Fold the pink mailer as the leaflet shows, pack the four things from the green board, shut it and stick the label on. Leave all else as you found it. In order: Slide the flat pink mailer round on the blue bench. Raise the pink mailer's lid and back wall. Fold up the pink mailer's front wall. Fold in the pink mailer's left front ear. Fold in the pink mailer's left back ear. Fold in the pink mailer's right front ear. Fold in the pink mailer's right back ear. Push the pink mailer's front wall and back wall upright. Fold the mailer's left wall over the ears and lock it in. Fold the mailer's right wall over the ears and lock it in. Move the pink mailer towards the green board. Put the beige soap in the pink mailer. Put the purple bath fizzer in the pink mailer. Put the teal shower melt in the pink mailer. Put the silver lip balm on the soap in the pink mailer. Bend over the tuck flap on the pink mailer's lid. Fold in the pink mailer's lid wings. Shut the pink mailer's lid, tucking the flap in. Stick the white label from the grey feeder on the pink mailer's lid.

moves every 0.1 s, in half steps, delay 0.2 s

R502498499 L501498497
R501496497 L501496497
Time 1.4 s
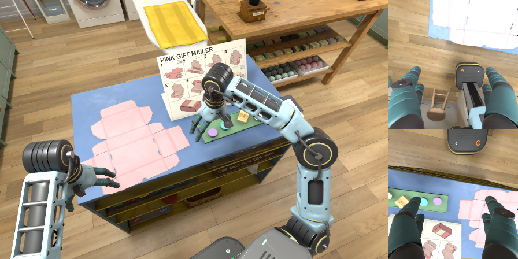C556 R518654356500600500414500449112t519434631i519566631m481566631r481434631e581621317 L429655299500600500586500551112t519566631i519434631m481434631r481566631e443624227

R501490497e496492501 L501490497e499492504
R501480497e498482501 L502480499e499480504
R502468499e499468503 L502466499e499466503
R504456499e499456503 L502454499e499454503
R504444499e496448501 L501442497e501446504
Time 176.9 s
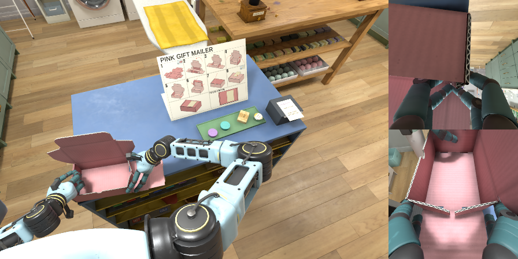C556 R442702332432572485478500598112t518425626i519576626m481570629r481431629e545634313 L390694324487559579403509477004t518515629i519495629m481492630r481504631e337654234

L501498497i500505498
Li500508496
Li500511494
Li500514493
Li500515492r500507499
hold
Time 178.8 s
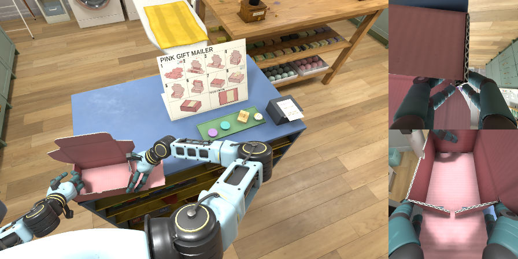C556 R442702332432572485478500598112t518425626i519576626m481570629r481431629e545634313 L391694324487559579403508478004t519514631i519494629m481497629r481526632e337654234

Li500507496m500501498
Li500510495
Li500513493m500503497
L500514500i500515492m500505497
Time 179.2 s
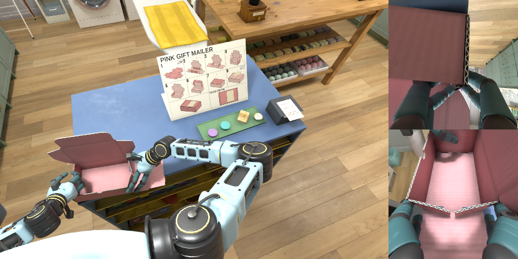C556 R442702331432572485478500598112t518425626i519576626m481570629r481431629e545634313 L391695324487559580403508478004t519514631i519493629m481496628r481526632e337654234

Lm500506498
Lt500504500i500505499m500502501
Lt500512500i500507498m500503502
Lt500515499i500510497m500504501
Lt501515499i500511496m500504501
Lt500502500i500509496m500503500
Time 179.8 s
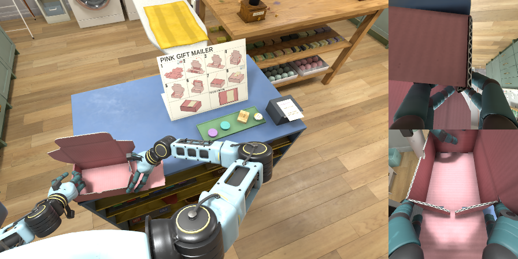C556 R442702331432572485478500598112t518425626i519576626m481570629r481431629e545634313 L391695324487559579403509478008t518521631i519496628m481497628r481526632e338654234

Lt500493500i500506496m500502499
hold
hold
hold
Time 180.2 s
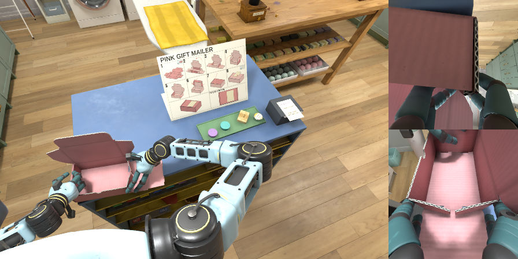C556 R441702331432572485478500598112t519426627i519576626m481570629r481431629e544634313 L391695324487559580403509478007t519523630i519500627m481499628r481526632e338655234

Lt500495501i500495502m500497500
Lt500492500i500493502m500496499
Lt500490500i500492502m500495499
Lt500490499
Lt500493499i500498501m500499500
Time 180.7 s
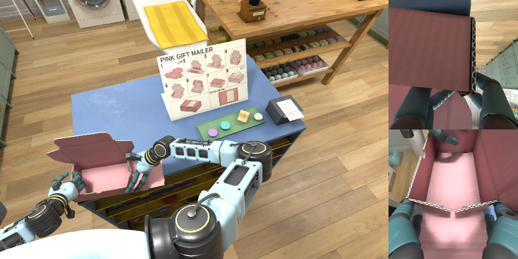C556 R441702331432572485478500598112t519425627i519576626m481570629r481431629e544634313 L391696324487559580403509477008t519519631i519495628m481496628r481526632e338654234

Lt500496498i500504500m500504501
hold
L500504500
L499500498t500504499i500507497m500505499
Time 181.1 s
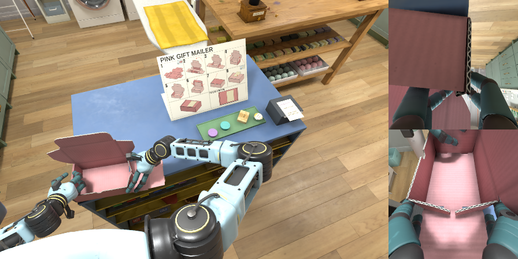C556 R442702331432572485478500598112t518425627i519576626m481570629r481431629e545634313 L391696324487559579403509477008t518516631i519493629m481494628r481526632e338654234

L497494499t500505498i500509495m500507498
L497490497t500506498i500511494m500508498
L495488497t500503498i500511493m500508497
L494490496t500499500i500511494m500506498
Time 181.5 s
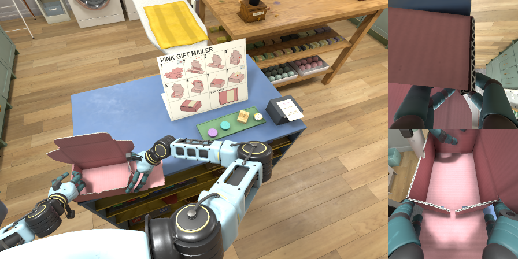C556 R441702332432572485478500598112t518426627i519576626m481570629r481431629e545634313 L391695324487560579403509478010t518522630i519496628m481498628r481526632e338654234

Ri500494503 Lt500493501m500502498
L497496497
Li500498501m500496501
Li500496502m500495502
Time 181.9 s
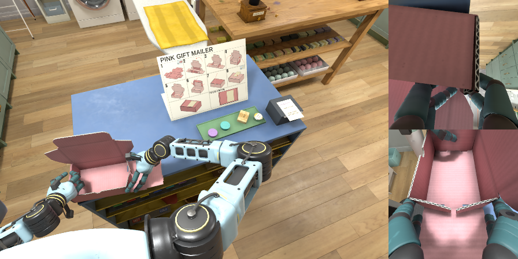C556 R441702332432572485479500598112t519427627i519575626m481570629r481431629e545634313 L391694324487560579403509477007t518522631i519499627m481499627r481526632e337654234

Li500496501m500494501
hold
R499500498500500500500 L499500498i500503498m500498500
Li500507497m500502500
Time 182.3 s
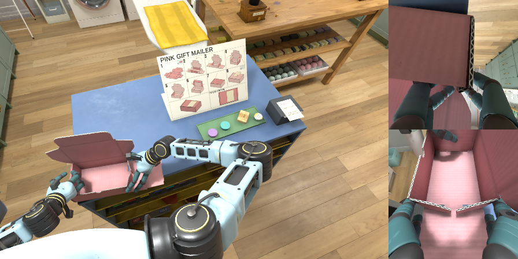C556 R442702332432572485479500598112t519427627i519575626m481570629r481431629e545634313 L390694324487560579403509477010t518520631i519493629m481495628r481526632e337654234

L499500496
hold
hold
hold
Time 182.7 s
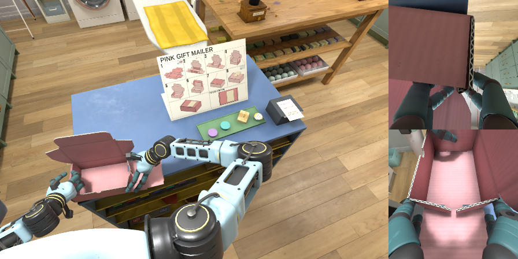C556 R441702332432572485479500598112t519427627i519575626m481570629r481431629e545634313 L390694324487560579403509477009t518519631i519494629m481495629r481526632e337654234

Li500503499m500504498
Li500505498m500509494
Li500507497m500512493
Li500510496m500514492
Li500511495m500514491
Li500511495m500513491
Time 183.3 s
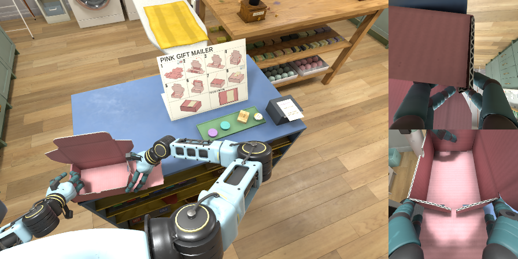C556 R441702332432572485479500598112t519427627i519575626m481570629r481431629e545634313 L390694323487560579403509477009t519520631i519495629m481499626r481526632e337654234

Li500511494
hold
hold
L497498499503500491500
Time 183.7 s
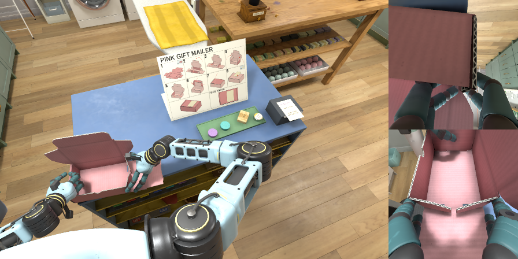C556 R441702332432572485479500598112t519427627i519575627m481570629r481431629e544634313 L390694323487560579403509477007t519522631i519499628m481502624r481526632e337654234

L497500499503500484500
L497504499505500484500
L497508499
L498510501
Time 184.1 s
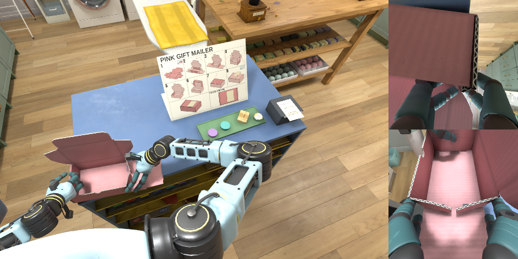C556 R441702332432572485479500598112t519427627i519575627m481570629r481431629e544634313 L390694323490560580404514478008t519523632i519499628m481502624r481526632e336653233

L498510501
L498512501501498497500
L496516501i500496501m500496503
L496516501i500494501m500495504
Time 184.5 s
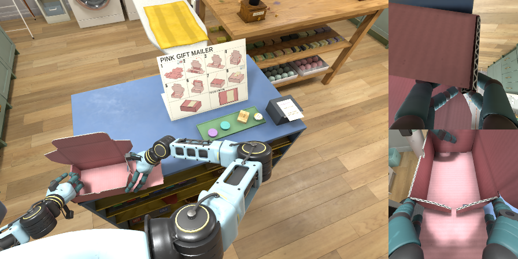C556 R441702332432572485479500598112t519427628i519575627m481570629r481431629e544634313 L390695323491559581404516478007t518523631i519500627m481502624r481526632e336653232

Li500492501m500494504
hold
Li500498499m500501500
Li500504499m500506498
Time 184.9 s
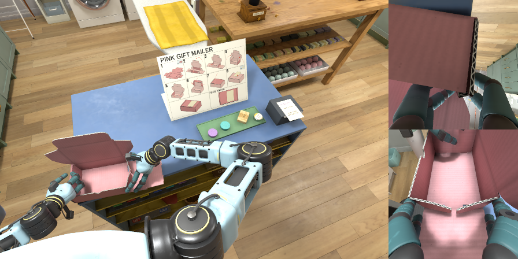C556 R441702331432572485479500598112t519427628i519575626m481570629r481431629e544634313 L390696323491558581404517477011t518521631i519493628m481496627r481526632e336653232

hold
L501510502
L500506500
L498500501
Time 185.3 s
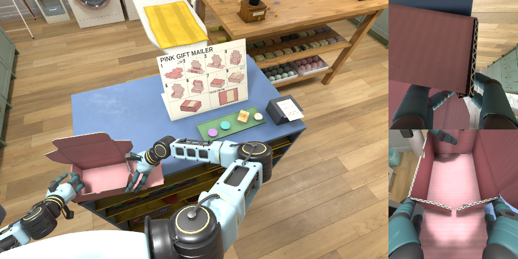C556 R441702331432572485479500598112t519427628i519575626m481570629r481431629e544634313 L390696323491558581404517478011t518521631i519494628m481497627r481526632e336653232

L498500501i500506499m500505497
L498500501i500509498m500508495
L498502501499500498500m500510494
Li500511496m500512493
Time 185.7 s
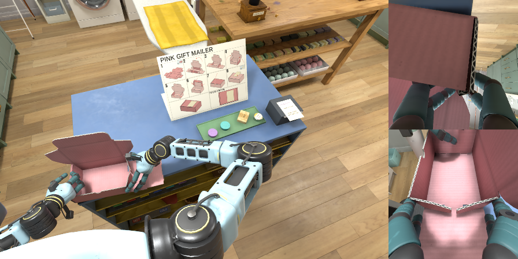C556 R441702332432572485479500598112t519427628i519575626m481570629r481431629e544634313 L390695323491559581404517478011t518521631i519494629m481498627r481526632e336653232

L497502499i500510495m500513492
Lm500512493
hold
Lt500502500i500493504m500487505r500496500
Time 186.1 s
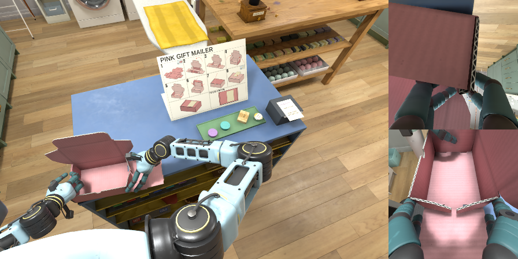C556 R441702332432572485479500598112t519427628i519575626m481570629r481431629e544634313 L390695324492559580404517478007t518522631i519498629m481500625r481526632e336652232

Lt500503500i500491505m500486505
Lt500504500i500490505m500485506
Lt500502500i500491504m500486504
Lt500499500m500491501
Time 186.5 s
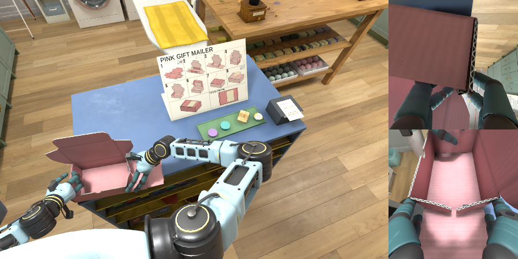C556 R441702332432572485479500598112t519427628i519575626m481570629r481431629e545634313 L390695324492559580404517478017t518524631i519491632m481489630r481523632e336652232

Li500499501m500496500
Li500506498m500500499
Li500509497m500502499
hold
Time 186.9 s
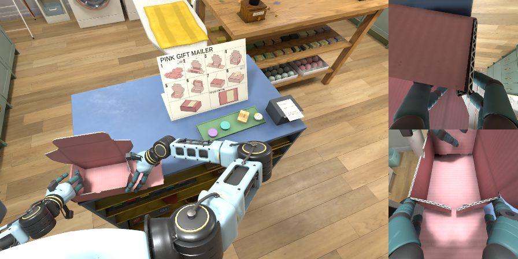C556 R441702332432572485479500598112t519427628i519575626m481570629r481431629e545634313 L390695324492559580404517477021t518524631i519487634m481481631r481523631e336652231

Li500506497
hold
hold
L501500497489504504500
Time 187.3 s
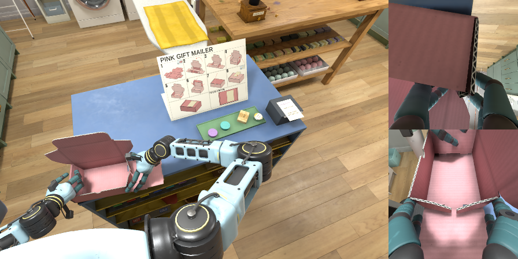C556 R441702332432572485479500598112t519427628i519575626m481570629r481431629e545634313 L390696324492559580404518477017t518524631i519491633m481483630r481523631e336652232

L502502499475508508500
L502506499464510512500
L501510502458510512500
L502514499454508509500
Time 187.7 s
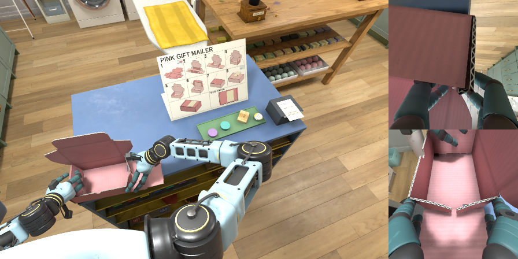C556 R441702332432572485479500598112t519427628i519575627m481570629r481431629e544634313 L390696324492566575403513479016t518524631i519491632m481483630r481523631e336652234

L502518499454506507500
L502518499453504505500
L502518499456502502500
L502512499466502500500
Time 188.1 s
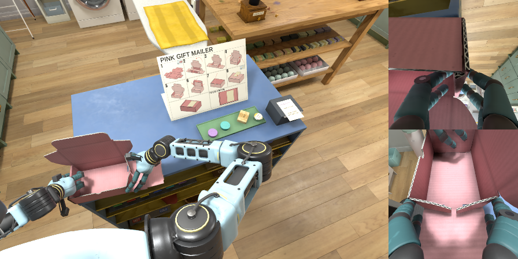C556 R441702332432572485478500598112t519427627i519575627m481570629r481431629e544634313 L390699323491581557402503480015t518524631i519493631m481483630r481523631e337652242

hold
L501502497492500501500
hold
L499500498
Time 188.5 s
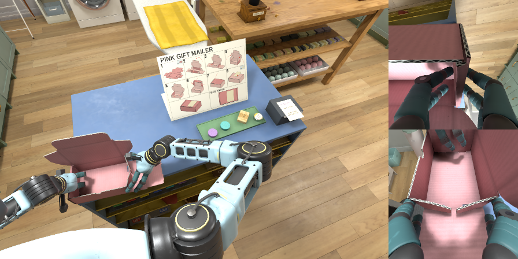C556 R441702332432572485478500598112t518427627i519574627m481570629r481431629e545634313 L390701323492589545402501481014t518524631i519494631m481483630r481523631e339653246

hold
Lt500491500i500499500m500507502r500493500
Lt500485500i500506496m500514496r500492501
Lm500514495r500491501
Lt501485498m500514494r500492501
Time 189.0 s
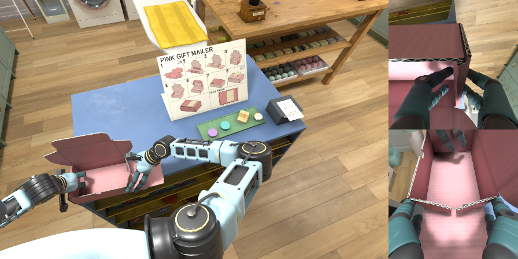C556 R441702332432572485478500598112t518427627i519574627m481570629r481431629e545634313 L390701323491589545402500480008t518518632i519493631m481488631r481519632e339653247

Lt501482496r500492500
Lt501480494m500514493r500490499
Lt501477491m500515491
Lt501475487i500508496r500493499
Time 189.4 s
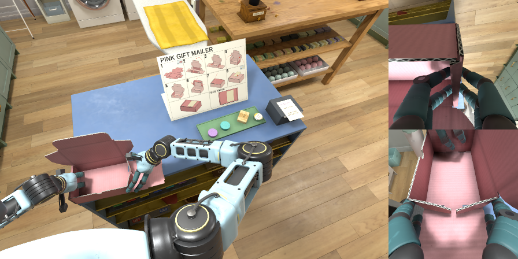C556 R442702332432572485478500598112t518426627i519575627m481570629r481431629e545634313 L390700323490589545402499480004t519512634i519492631m481494628r481514634e339653247

Lt500475486i500509496
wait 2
L504506499
L502510499
L502512499
L502516499
hold
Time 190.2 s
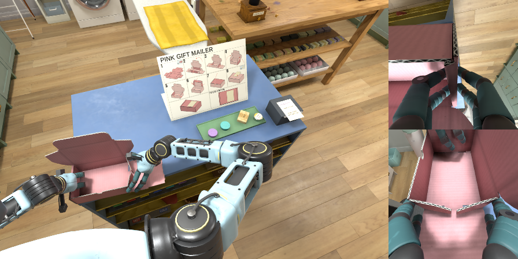C556 R442702332432572485478500598112t518426627i519575627m481570629r481431629e545634313 L390701323490589545402499481003t519510632i519490631m481492628r481513634e339653247

Lt500497498
Lt500496497
Lt500493495
L497514499t500489494
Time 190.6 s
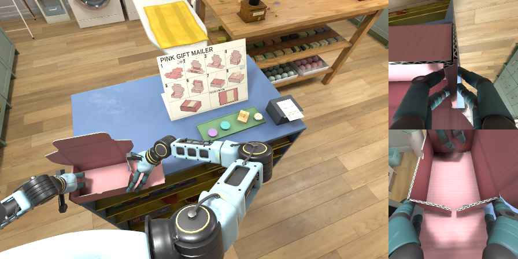C556 R442702332432572485478500598112t518427627i519575627m481570629r481431629e545634313 L390701323490588546402499481004t519510632i519490631m481493628r481513634e339653247

Lt500484493
Lt500480492
L497518499
L498520501
L498524501t500494500e501500502
L499528503t501491499
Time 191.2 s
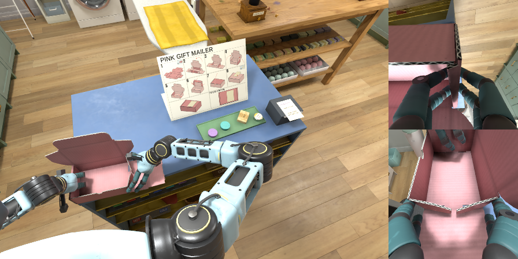C556 R442702332432572485478500598112t518427627i519575627m481570629r481431629e545634313 L390701323490588546402499481004t518511631i519492630m481494627r481514634e339653246

Lt501487498
R496500499 Lt501483495
Lt501480492
Lt501478489
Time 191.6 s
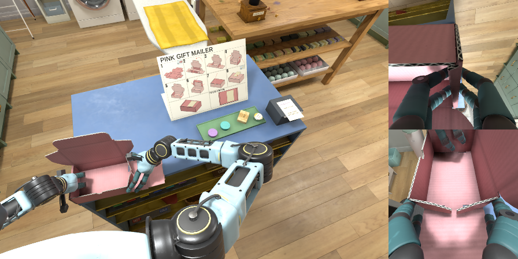C556 R442702331432572485479500598112t518427627i519575627m481570629r481431629e544634313 L390701323490588546402499481004t518512633i519492630m481494627r481514634e339653247

hold
hold
hold
L501518502
